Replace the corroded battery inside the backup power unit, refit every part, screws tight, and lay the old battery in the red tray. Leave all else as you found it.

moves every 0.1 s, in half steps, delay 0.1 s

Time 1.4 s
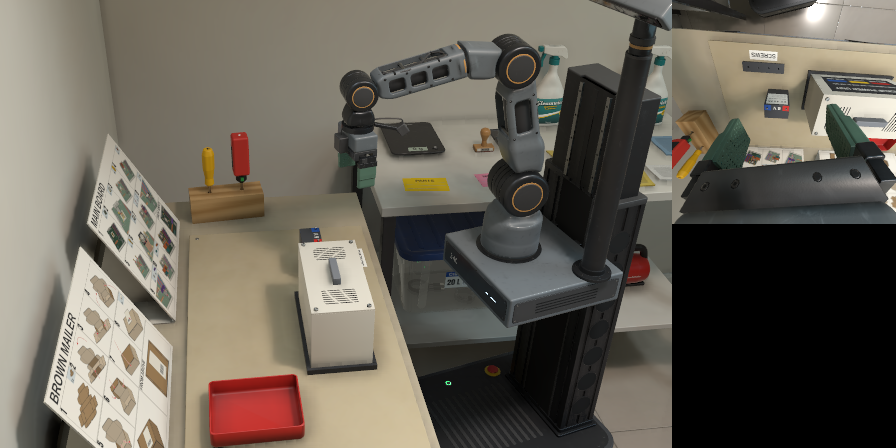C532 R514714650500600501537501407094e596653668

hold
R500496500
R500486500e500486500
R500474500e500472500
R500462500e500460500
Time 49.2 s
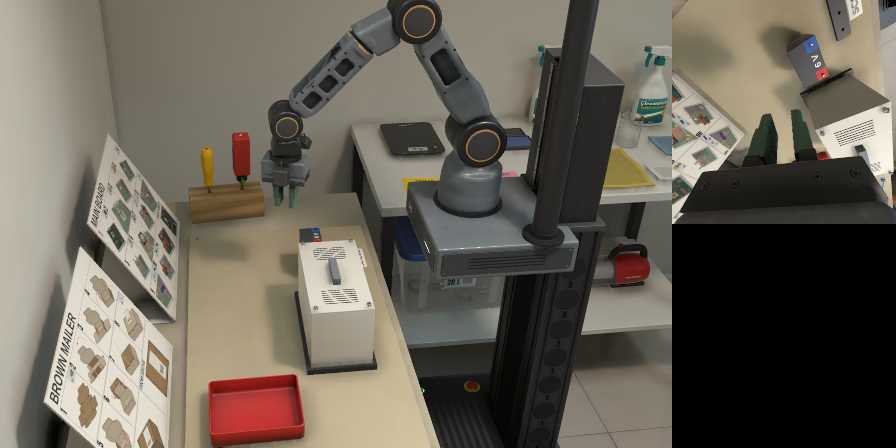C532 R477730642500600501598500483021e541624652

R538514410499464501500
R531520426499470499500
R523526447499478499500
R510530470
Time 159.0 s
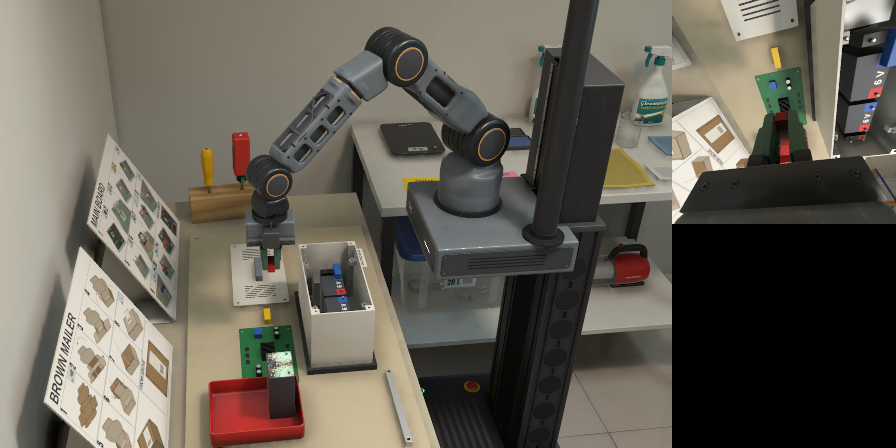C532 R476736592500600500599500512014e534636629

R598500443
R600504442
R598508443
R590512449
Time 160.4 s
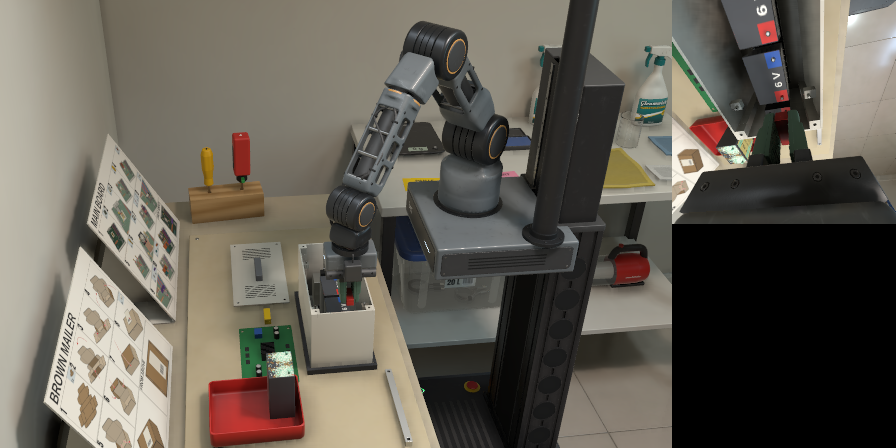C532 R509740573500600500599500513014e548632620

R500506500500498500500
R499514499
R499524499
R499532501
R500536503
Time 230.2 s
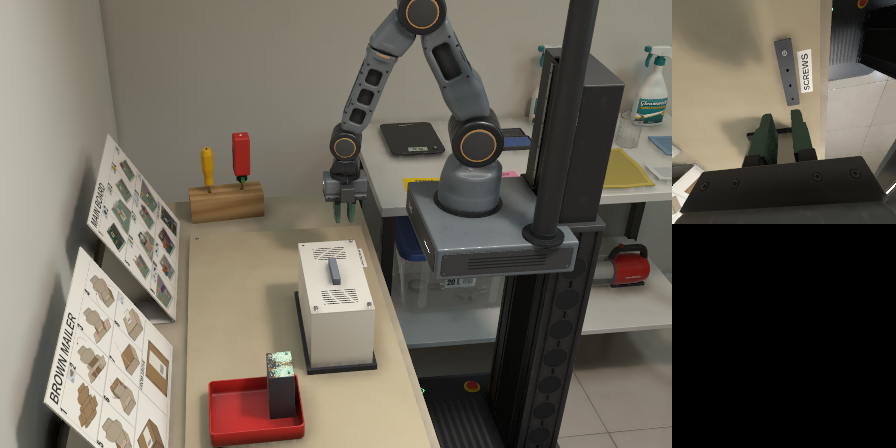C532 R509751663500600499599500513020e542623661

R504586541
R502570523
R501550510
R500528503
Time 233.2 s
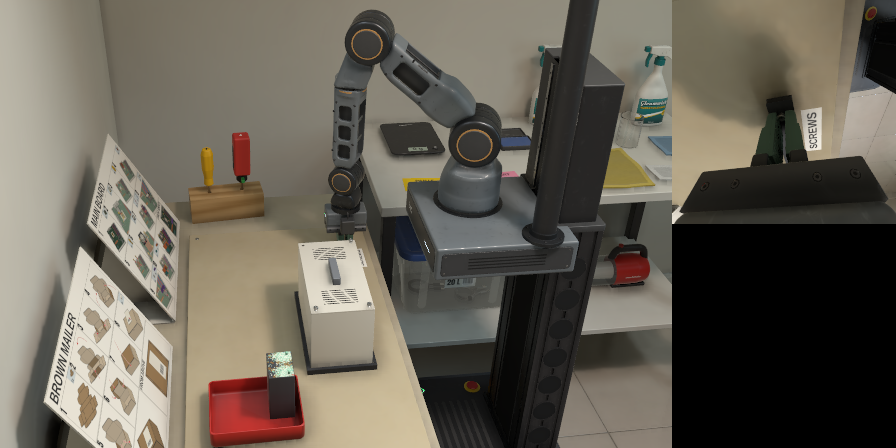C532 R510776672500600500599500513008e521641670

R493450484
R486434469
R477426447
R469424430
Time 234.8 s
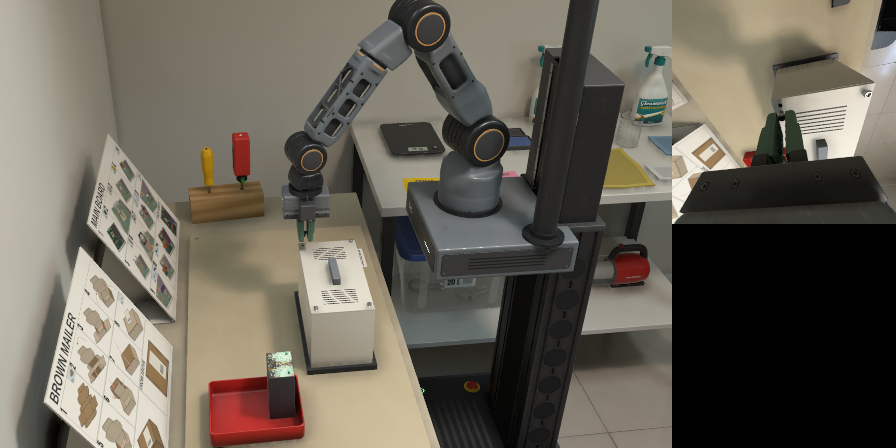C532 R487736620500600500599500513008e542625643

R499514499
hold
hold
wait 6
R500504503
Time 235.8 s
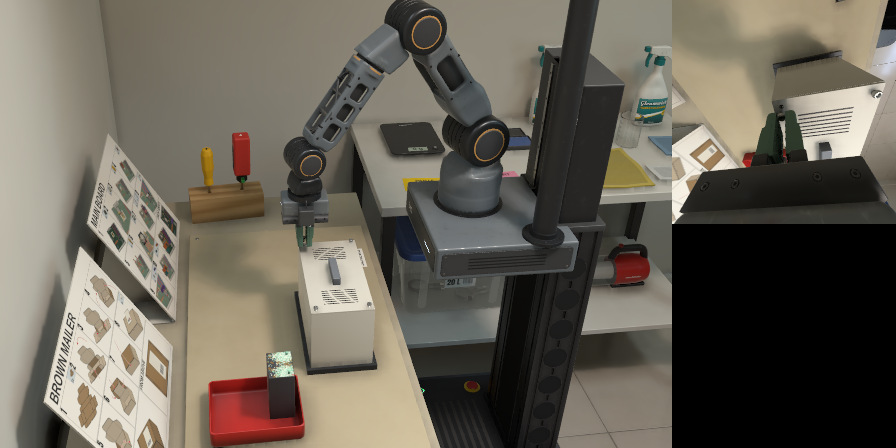C532 R487738619500600500599500513008e540626642

R500508503
R500508503
R500508500
R500510500
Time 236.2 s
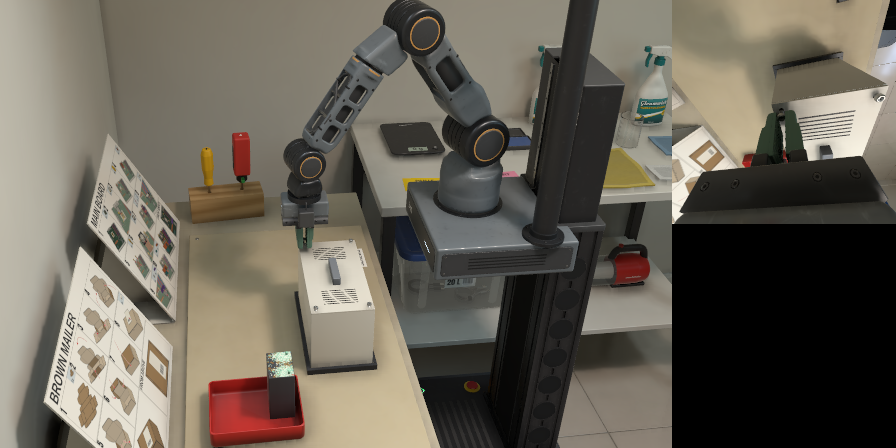C532 R487740620500600500599500513008e540627642

R500514500
hold
hold
R500500500
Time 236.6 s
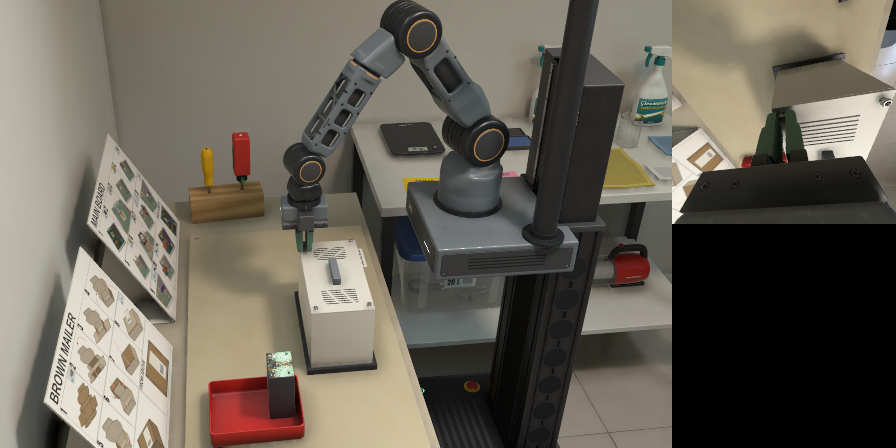C532 R487742620500600500599500513008e538628641

hold
R500498500500500500512
hold
hold
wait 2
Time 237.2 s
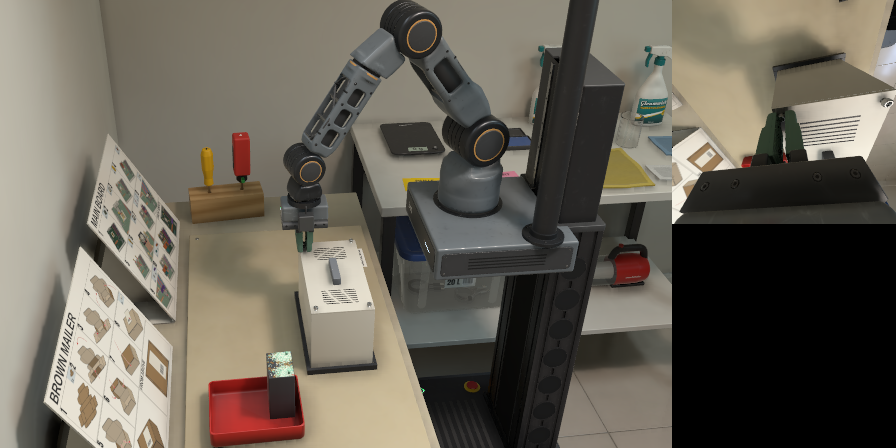C532 R487742620500600500599500513014e538628641

hold
hold
R500490500
R500476500
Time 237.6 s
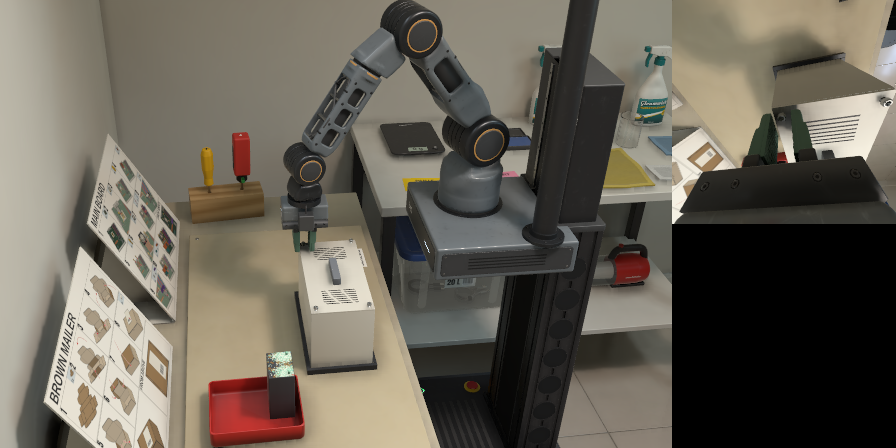C532 R487742620500600500599500513020e539628641

R499452504500502500500
R497436511500504500540
R490440530500512500540
R481456552500520500540
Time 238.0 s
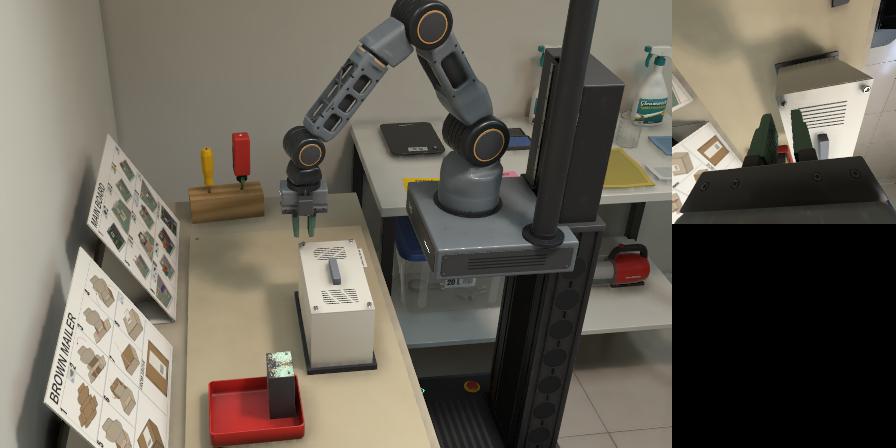C532 R486731621499600500599501511020e543624644

R471474573499530499540
R466486586500534497540
R465492593501538499535
R463492594501538501500
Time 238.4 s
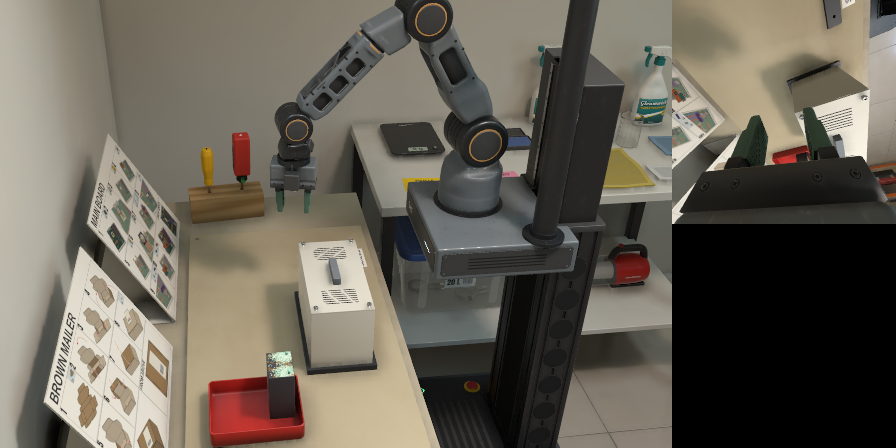C532 R479726639500600499599500486055e544623652

R462490596500538500500
R462490596500538500500
R463490594500538500500
R465490593501538501500
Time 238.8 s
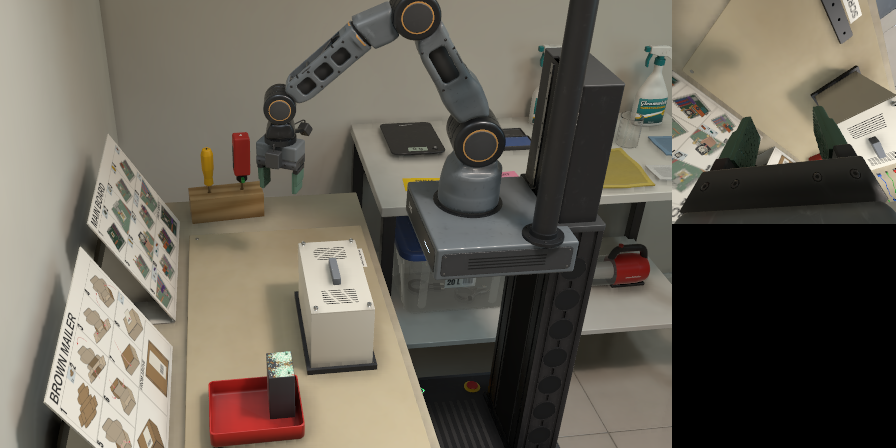C532 R472724656500600499593500462071e541624657

R463490594503538500500
R463492594501538499500
R465492593500538500500
R463490594500538500500
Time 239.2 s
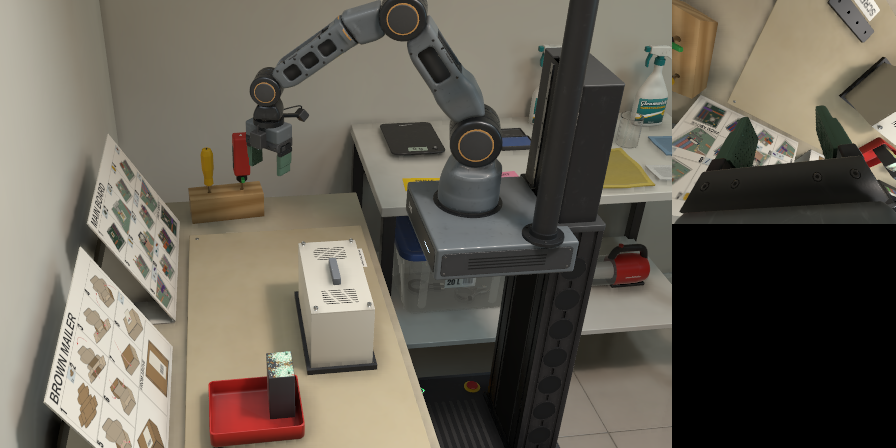C532 R465722676500600499579499438072e537627664

R463490594500536500500
R462490593500538500500
R465490593501538501500
R465492593501538501500
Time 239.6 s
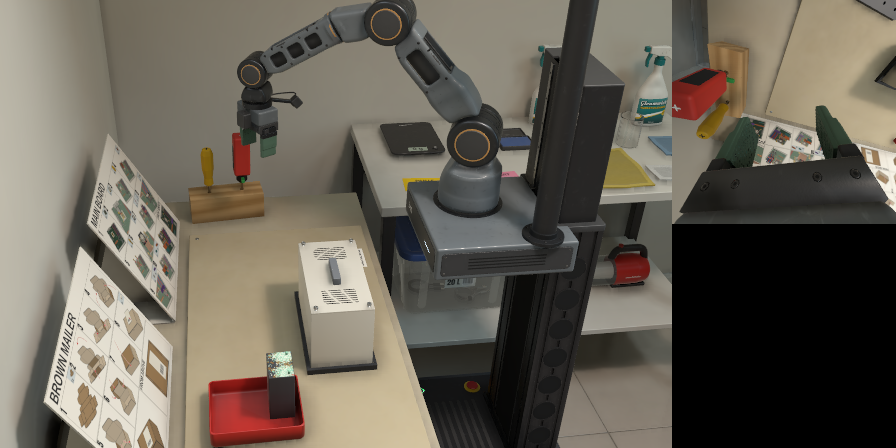C532 R456720698500600499556499417072e529634675

R465496593500536500500
R463500591500536500500
R466504583501534499500
R472506572503530500500
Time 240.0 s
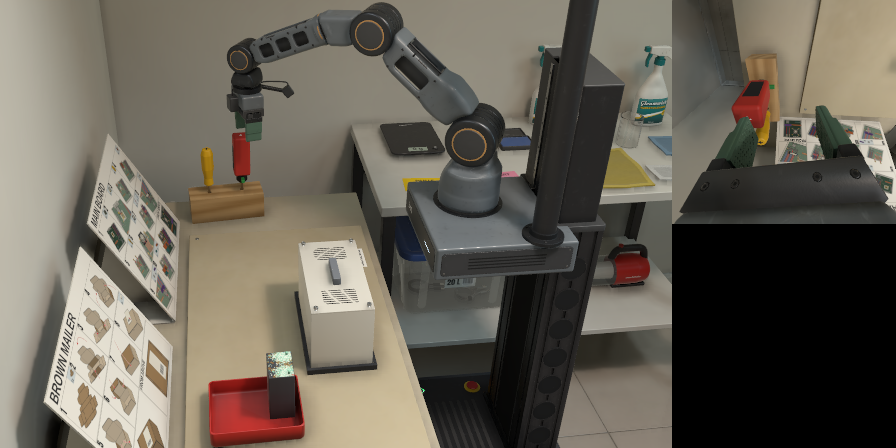C532 R450719715500600499535499406072e524642682

R479504551501520501500
R487502532500512500500
R494500514500506500500
hold
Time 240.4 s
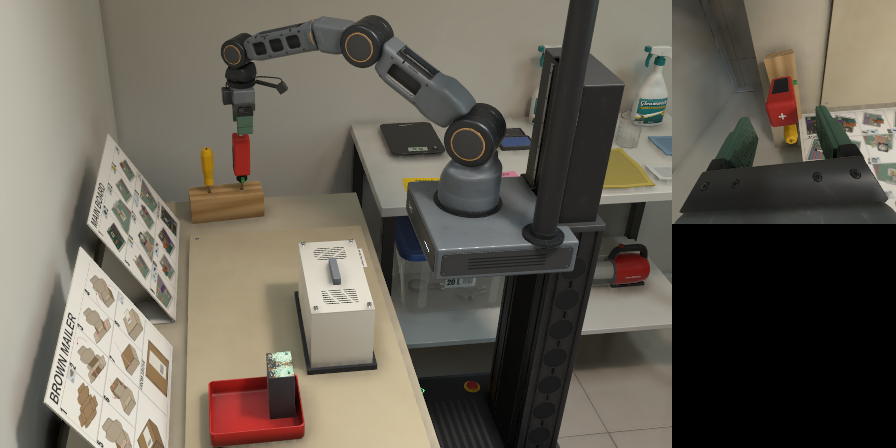C532 R446720725500600500522500402072e520650688

hold
hold
hold
R497510500
R496524499
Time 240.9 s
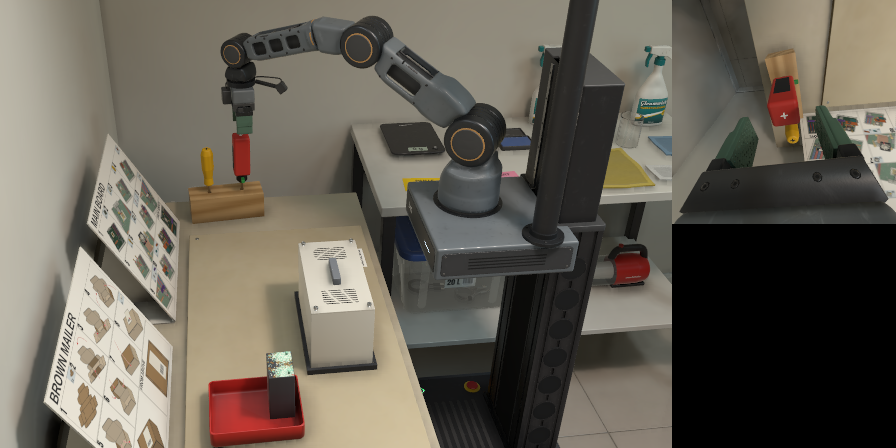C532 R446721725500600500522500402072e519651688

R492546497
R492562497
R494568500
R499564501500502500460
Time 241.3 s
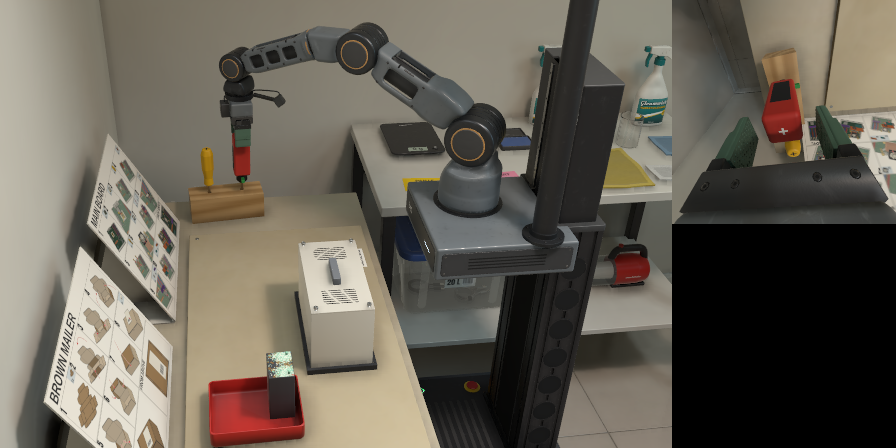C532 R444731724500600500522500402072e517655689

R500548500501502501460
R500532500501500501460
hold
R500504500500500500460
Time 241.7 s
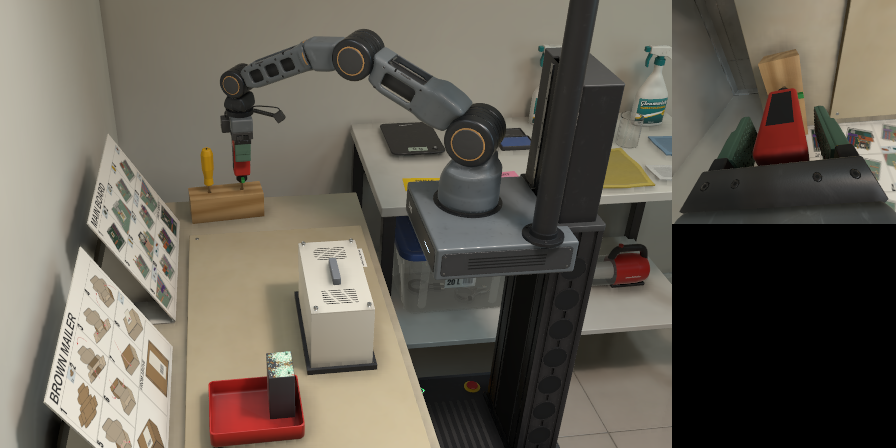C532 R444740725500600500521500402064e515659689

R500500500500500500460
R500500500500500500460
R500500500500500500460
R500498500500500500490
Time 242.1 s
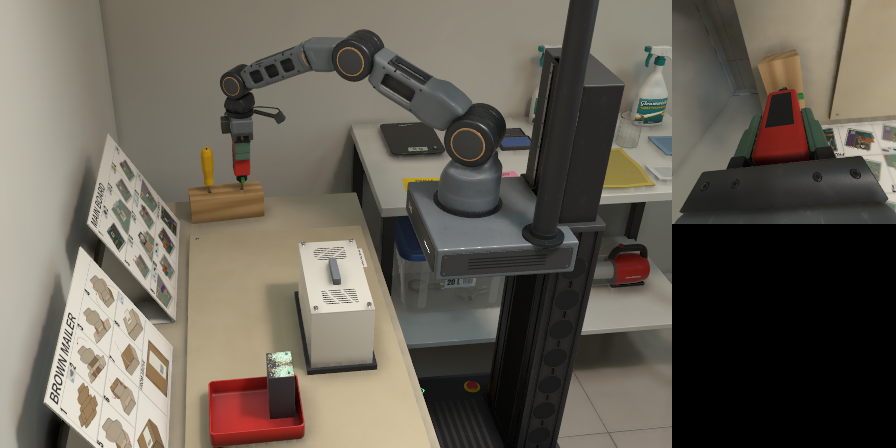C532 R444740725500600500521500402042e515659689

R500498500500500500490
R500498500500500500490
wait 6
R501484499
R501468499
R501442501
R500422500
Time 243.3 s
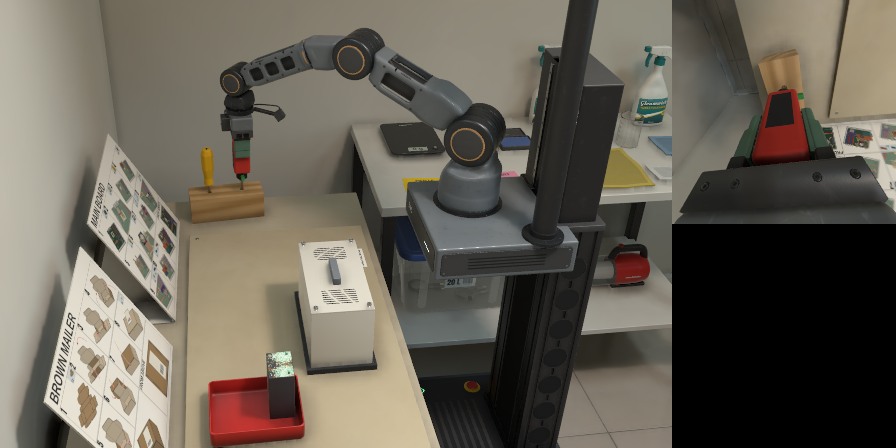C532 R444737724500600500521500402042e516658689

R501420499
R504432493
R514454478
R527468459
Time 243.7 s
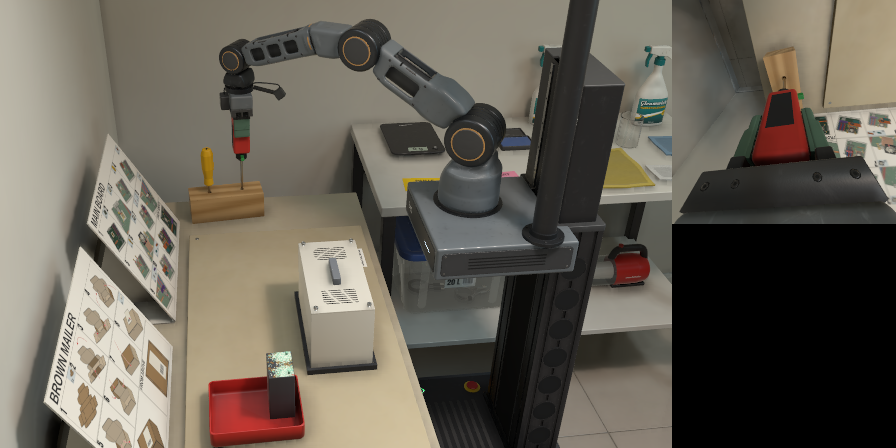C532 R445721724500600500521500402042e520650687

R545478434500502500500
R555480416
R561492405499502499500
R562504403499504499500
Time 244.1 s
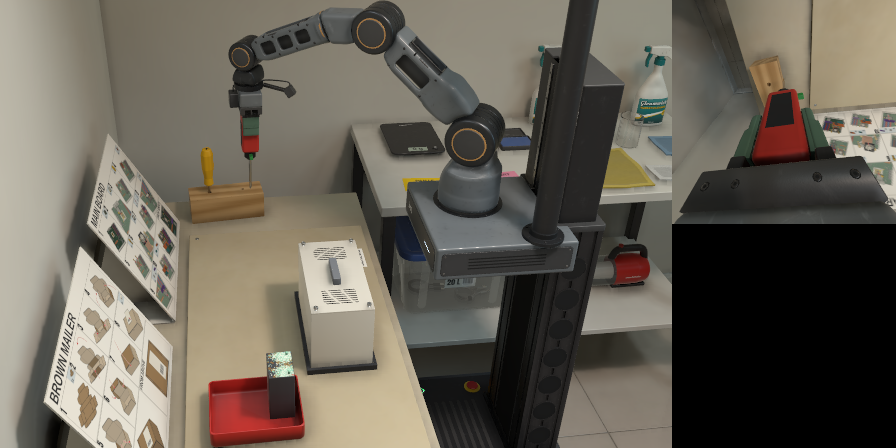C532 R454717709499600501520501402042e529635678

R562514403
R562516403
R564516402499502499500
R562516403499504499500
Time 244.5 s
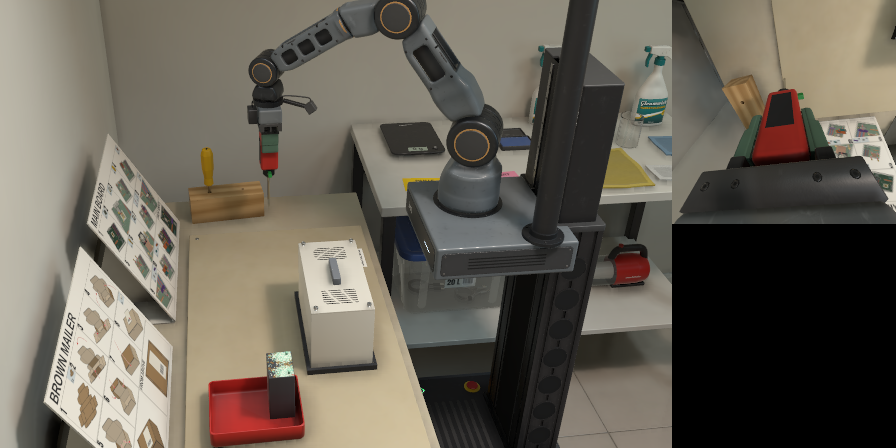C532 R467720689500600500519501402042e539626669

R564516402
R562516403500502500500
R562516403500502500500
R562518403499504499500
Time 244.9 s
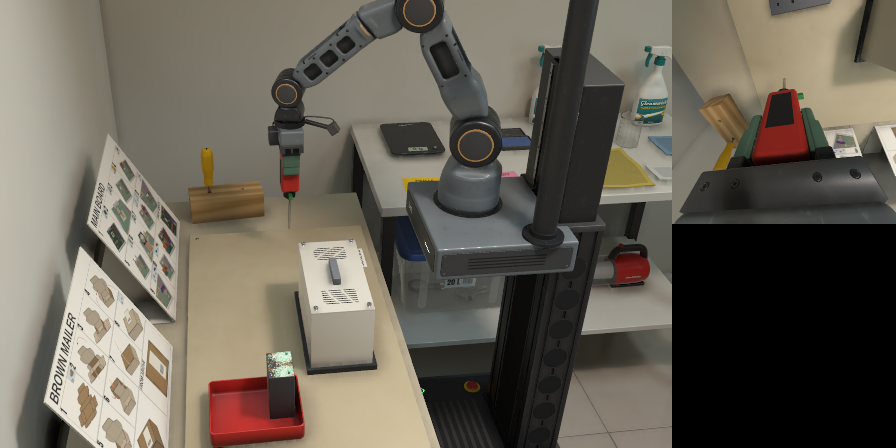C532 R481724668499600501516501401042e548621661

R562516403
R561516402499502499500
R555514410
R549514422497502500500
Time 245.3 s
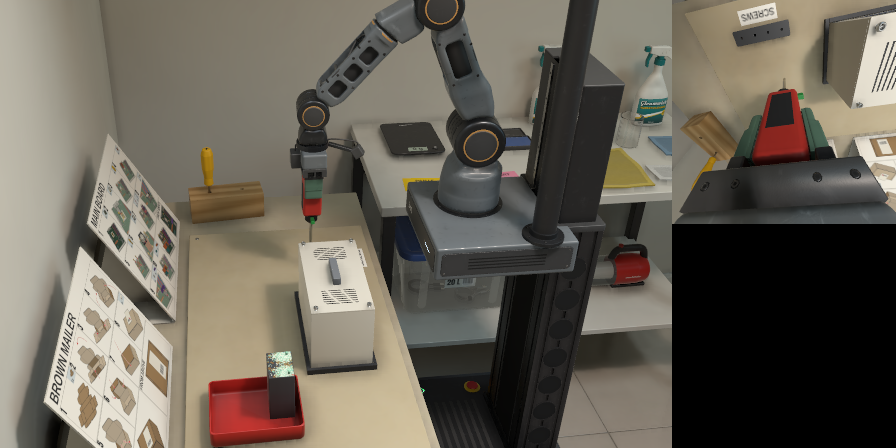C532 R492727651500600500515501401042e553619656

R535510444
R522504465500502500500
R509500483
hold
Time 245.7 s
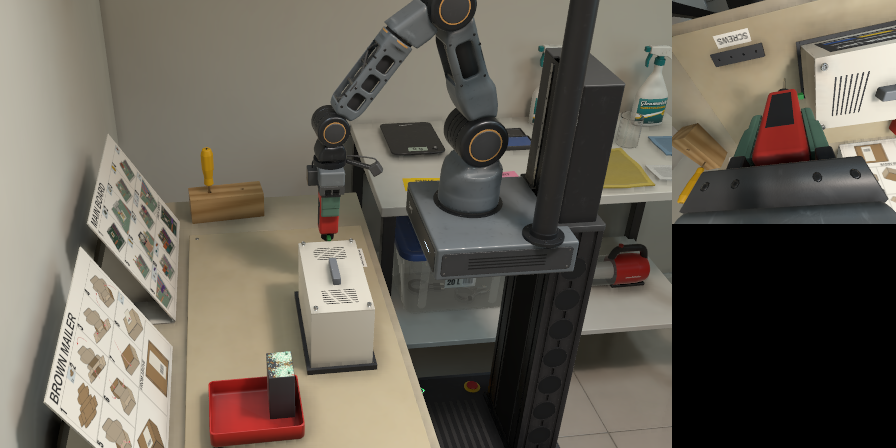C532 R500730638500600500513500401042e557618653

hold
hold
hold
hold
hold
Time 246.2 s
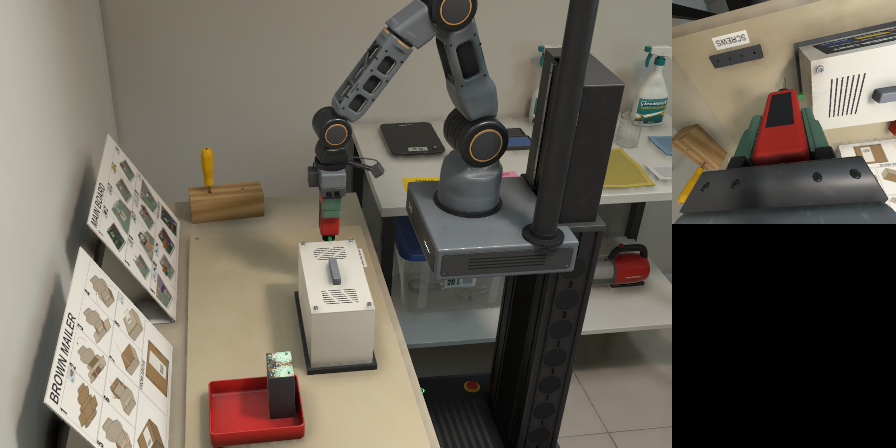C532 R500730638500600500513500401042e557618653

R500500500
hold
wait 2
R502500493
R503500486
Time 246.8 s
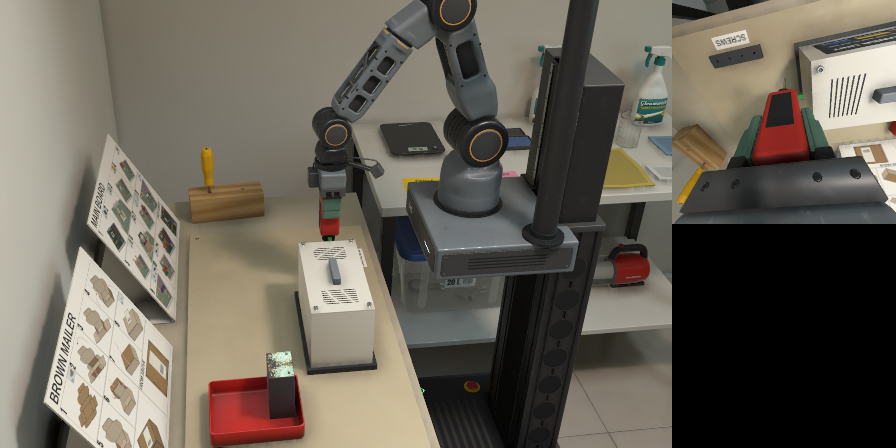C532 R500730638500600500513500401042e556618653

R505500482
R503498483
R503498486
R502498487
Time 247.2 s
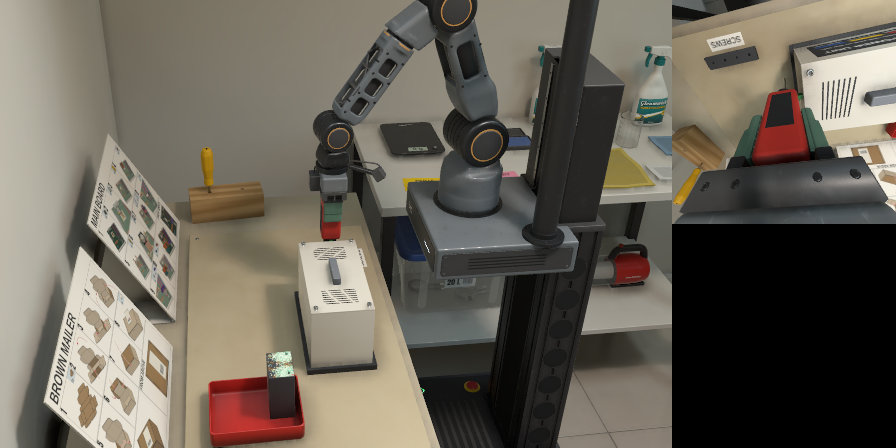C532 R501730634500600501513501401042e556618651

R502498490
hold
hold
R500488508
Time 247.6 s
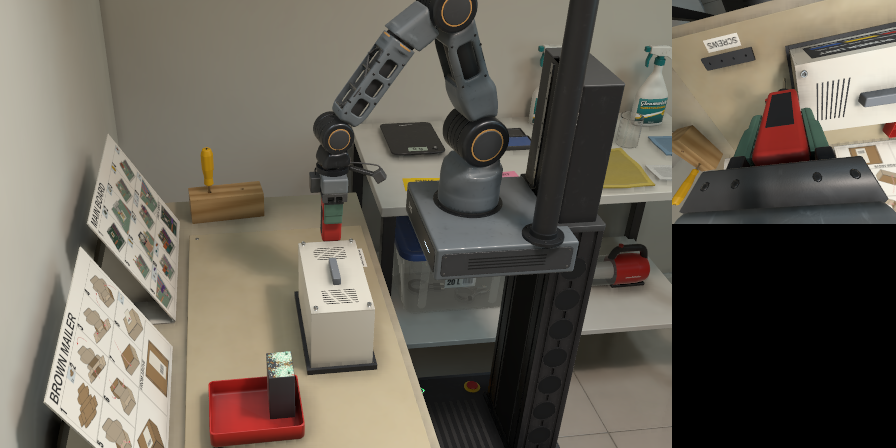C532 R501730633500600500513500401042e556618651

R498476513
R498450513
R500426508
R501404504
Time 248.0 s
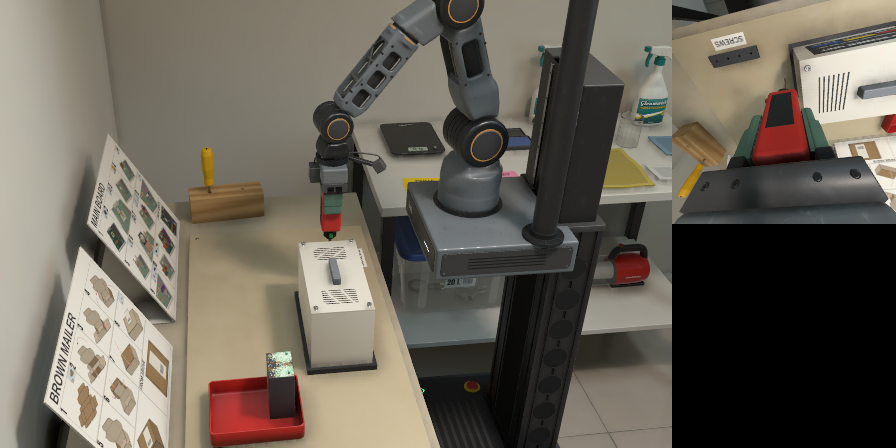C532 R501723635500600500513500401042e560617653

R500392503
R500398500
R503410497
R514436489499500499500
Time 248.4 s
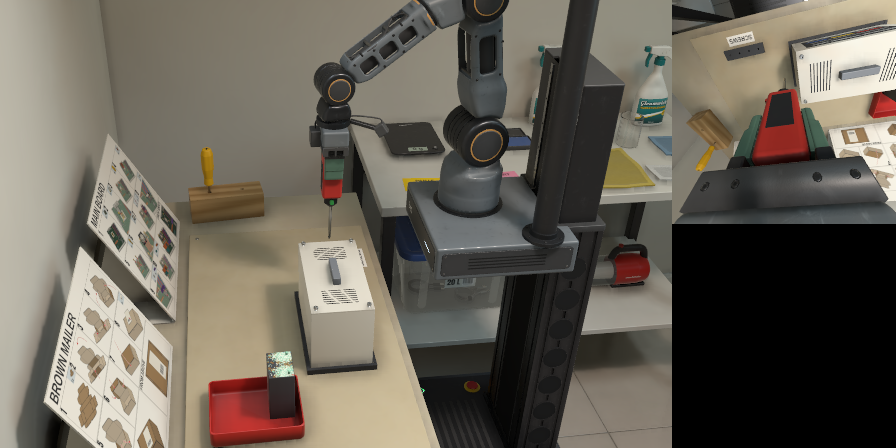C532 R501703635500600500513500401042e573614657

R527464479
R540492467
R550508460
R544512465
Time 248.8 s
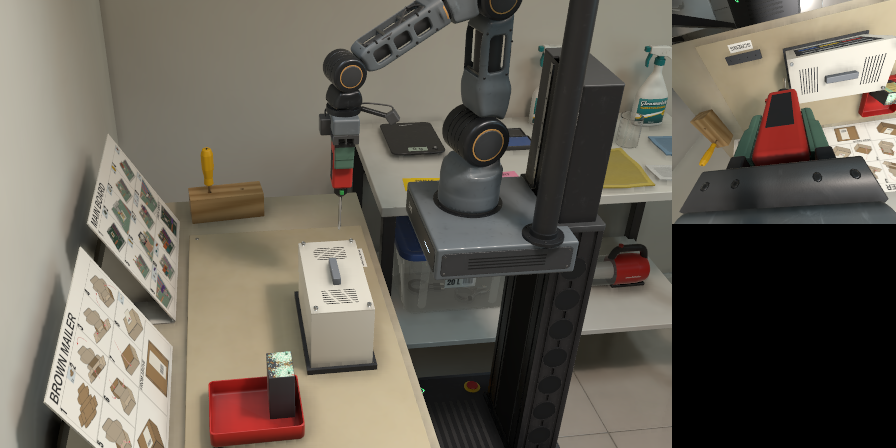C532 R509697629500600500513500401042e581614660

R529506478
R513502490
hold
hold
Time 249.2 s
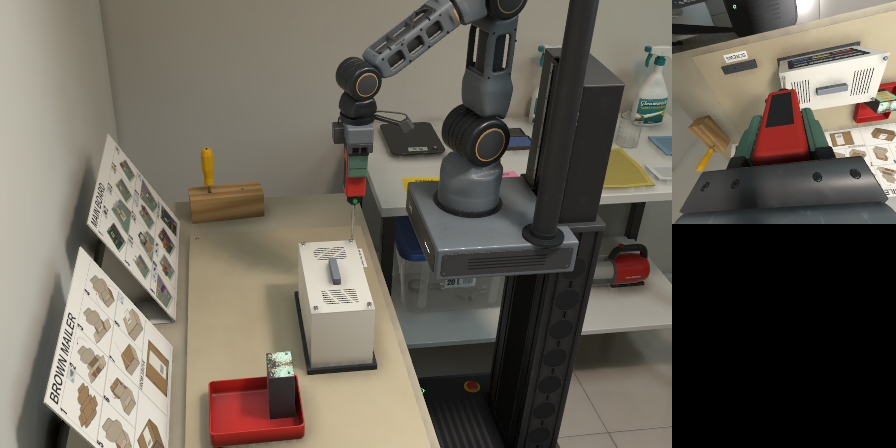C532 R513698626500600500513500401042e583614660

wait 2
R499500501
R497504503
R497510503
R499512501
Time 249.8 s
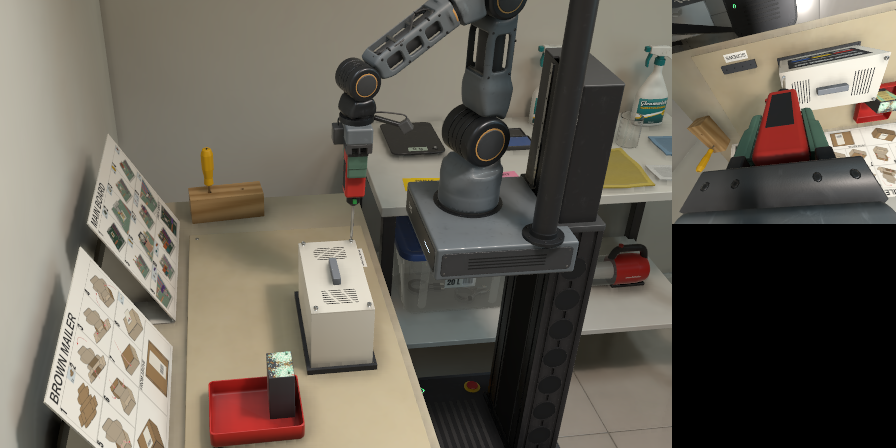C532 R512700626500600500513500401042e582614660

R500514500
R500514500
R500516500
hold
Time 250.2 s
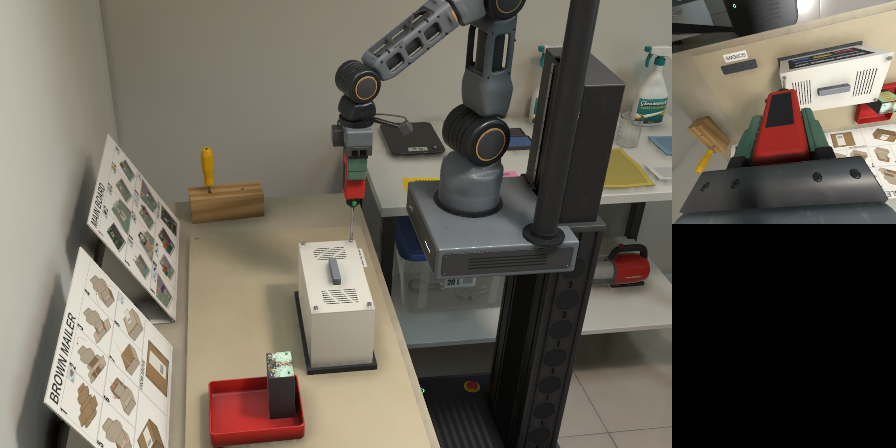C532 R512700627500600500513500401042e581614660

R500518500
hold
hold
hold
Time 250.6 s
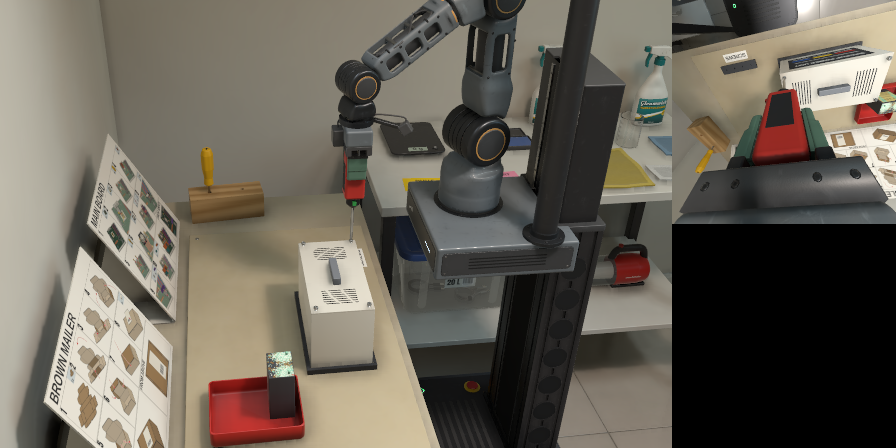C532 R512700627500600500513500401042e581614660

R500518500
hold
R499520499
hold
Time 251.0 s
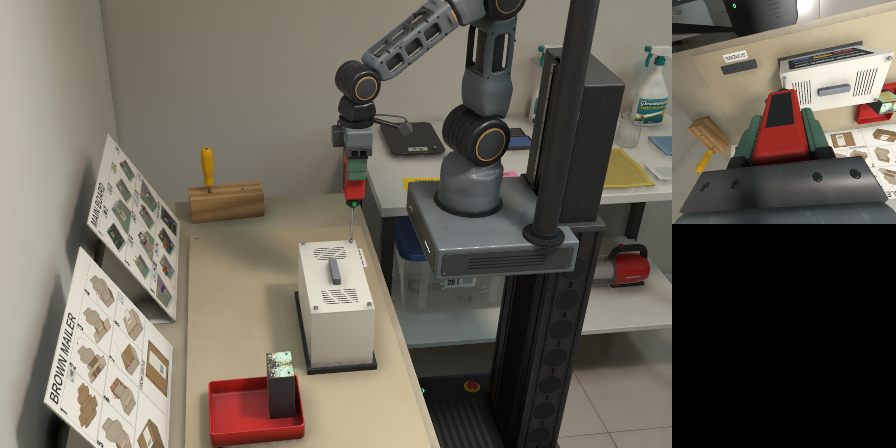C532 R512700627500600500513500401042e581614660

hold
R500520500
hold
R500520500
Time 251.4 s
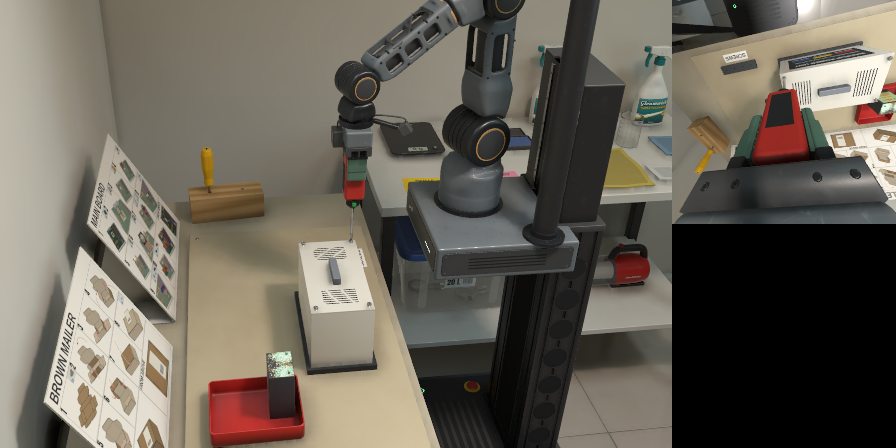C532 R512701626500600500513500401042e581614660

hold
R500520500
hold
R500522500
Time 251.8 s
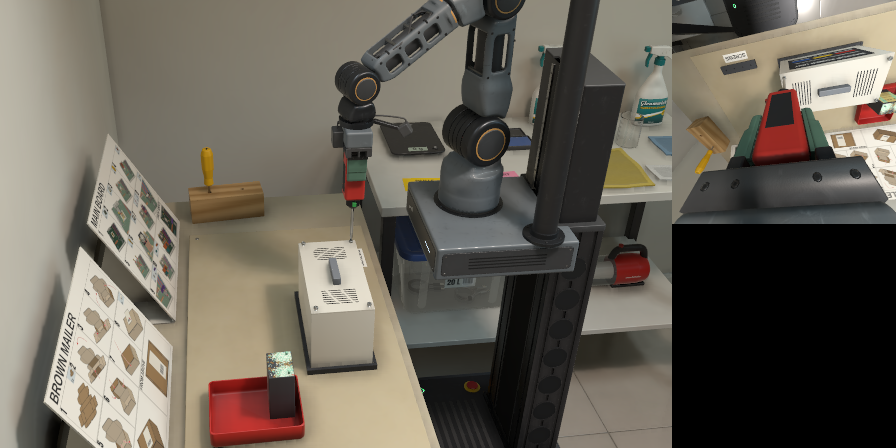C532 R512701627500600500513500401042e581614660

hold
hold
hold
R500522500
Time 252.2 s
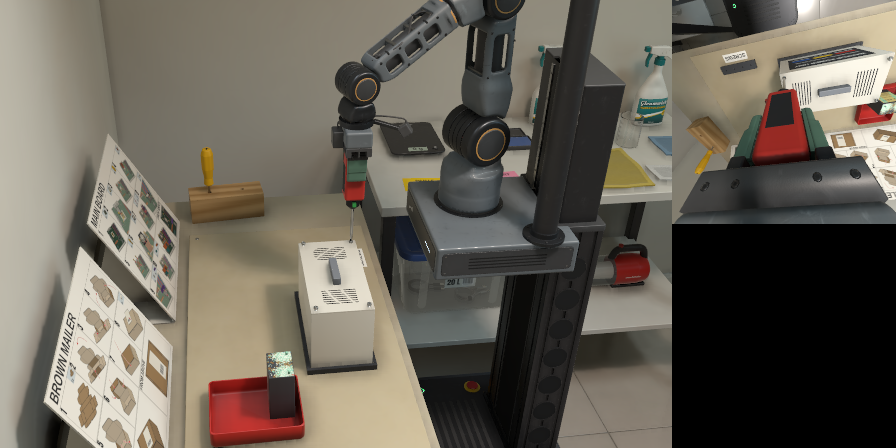C532 R512701626500600500513500401042e581614660

hold
hold
hold
hold
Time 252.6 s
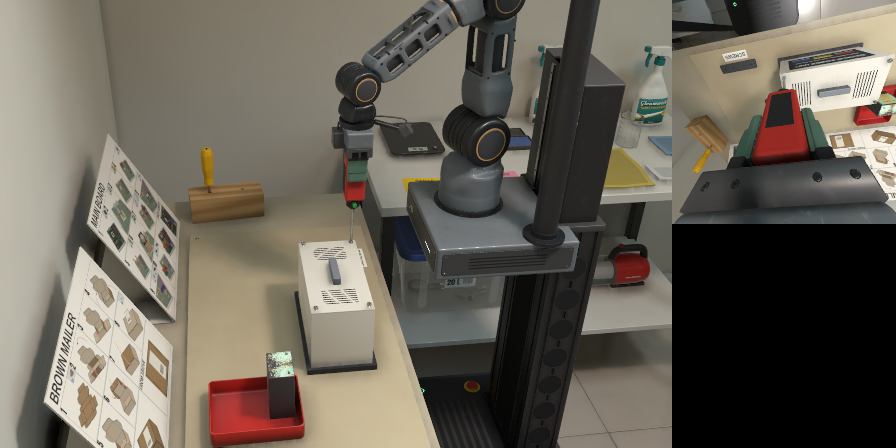C532 R513701626500600500515500401042e581614660

hold
hold
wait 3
R499518501500498500500
R500512500500496500500
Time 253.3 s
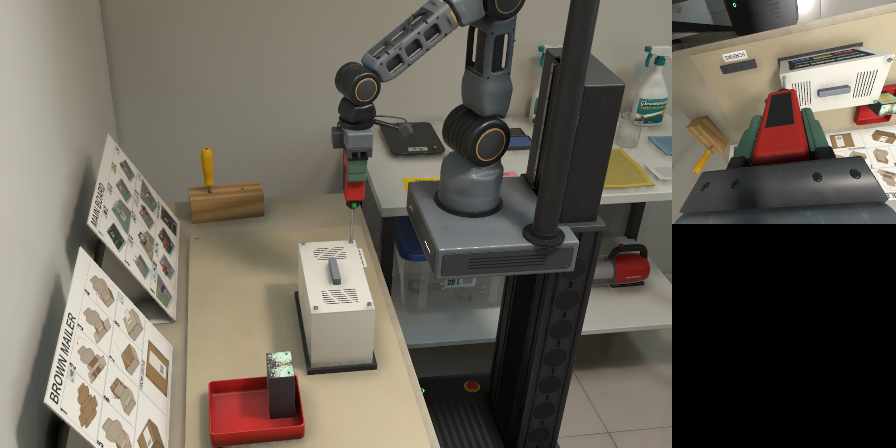C532 R512701627500600500515500401042e581614660

R500498500
R501482499500502500500
R503472486500504500500
R506470469500504500500
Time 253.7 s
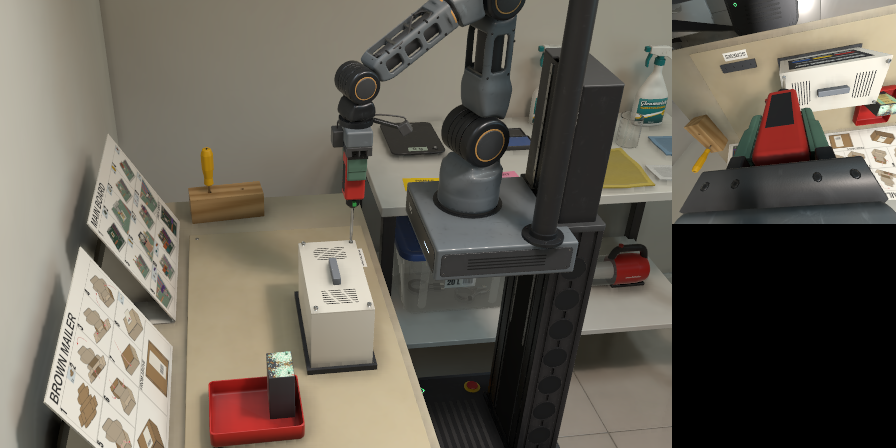C532 R513698626500600500514500401042e582614660

R508484442
R510494421500502500500
R513498404
R514498397
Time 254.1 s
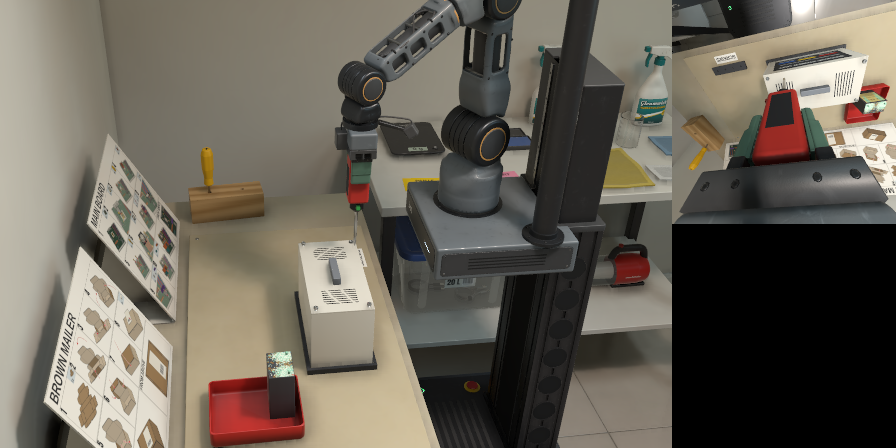C532 R515696610500600501513501401042e577614657

R516500393
R514500391
R514500394
R514500394
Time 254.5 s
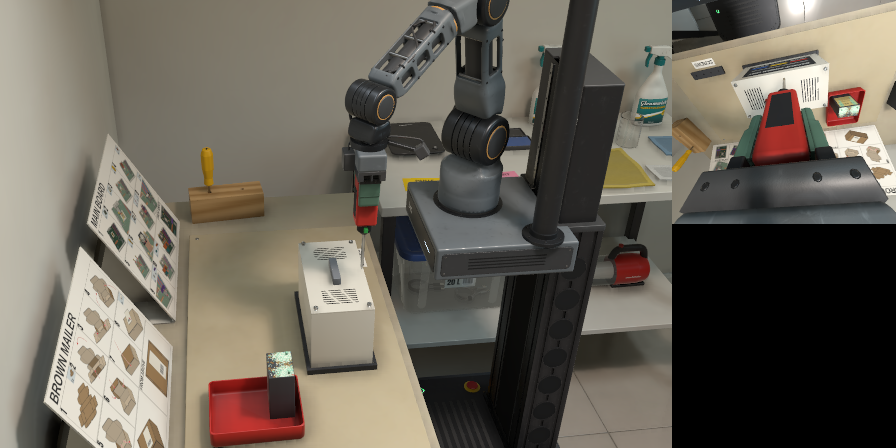C532 R517697591500600501513501401042e571615650

R513502404
R511506420499500499500
R507506444
R505504465
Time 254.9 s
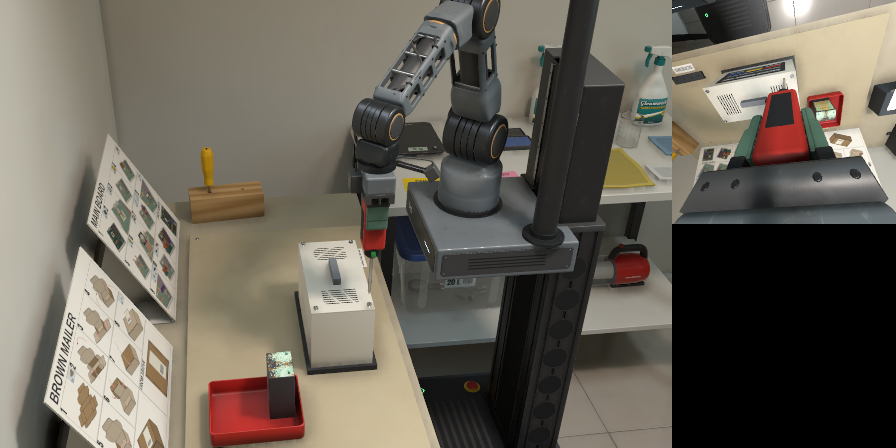C532 R520698572500600501513501401042e566618639

R503502483
hold
hold
hold
hold
